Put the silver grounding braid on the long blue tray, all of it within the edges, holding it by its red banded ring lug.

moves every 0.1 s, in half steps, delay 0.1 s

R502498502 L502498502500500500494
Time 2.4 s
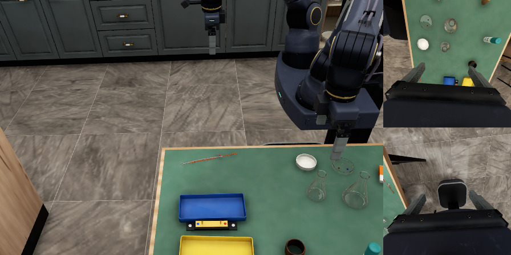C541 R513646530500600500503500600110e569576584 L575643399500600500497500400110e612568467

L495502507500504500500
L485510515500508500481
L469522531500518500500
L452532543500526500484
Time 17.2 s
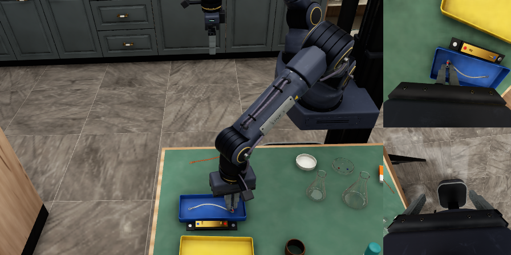C541 R513646530501600500503500600110e569576584 L519698394500600500402500481007e575598431

hold
hold
L502498502500500500510
L502498502500500500508
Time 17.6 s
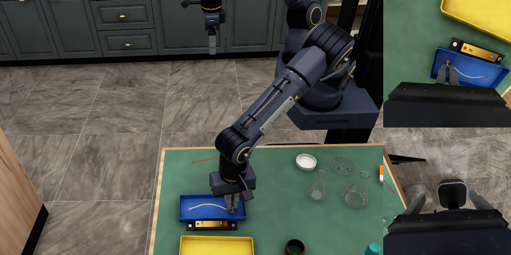C541 R513646530501600500503500600110e569576584 L519698394500600500402500481007e575598431

hold
hold
L502494502
L502484502
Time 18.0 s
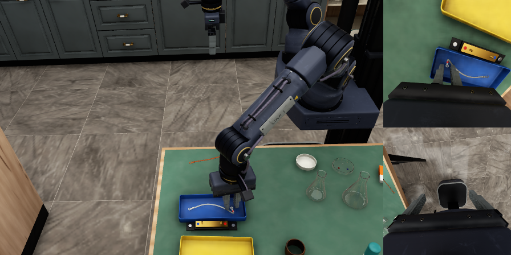C541 R513646530501600500503500600110e569576584 L519698394500600500402500481015e575598431

L502470502
L500448502
L500430502500500500520
L502418502
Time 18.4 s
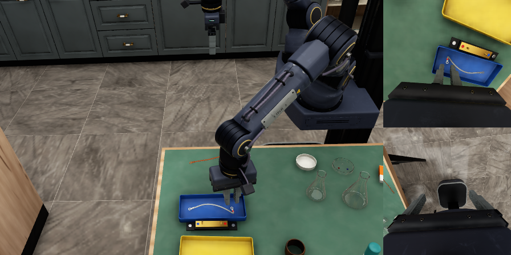C541 R513646530501600500503500600110e569576585 L519688394500600500402500481015e578594433

L502418502500500500535
L502438502
L502460502
L502478500
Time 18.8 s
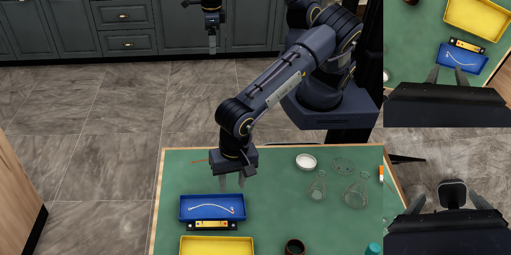C541 R513646530501600500503500600110e569576584 L519675394500600500402500481050e580590436

hold
hold
hold
hold
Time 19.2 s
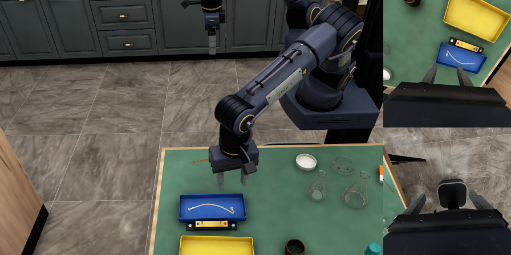C541 R513646530501600500503500600110e569576584 L519675394500600500402500481050e580590436

hold
hold
hold
hold
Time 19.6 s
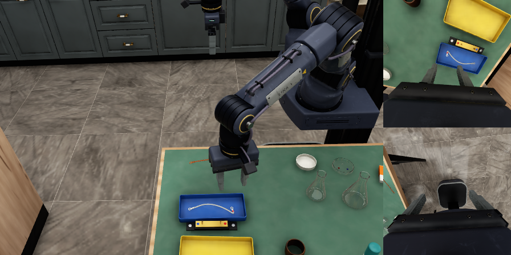C541 R513646530501600500503500600110e569576584 L519675394500600500402500481050e580590436

hold
hold
hold
hold
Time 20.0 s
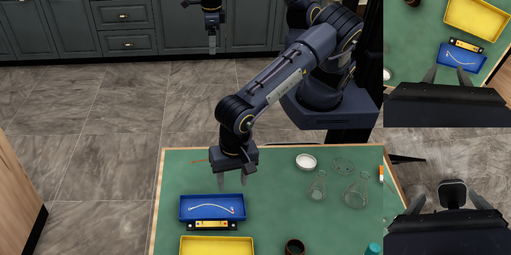C541 R513646530501600500503500600110e569576584 L519675394500600500402500481050e580590436

done
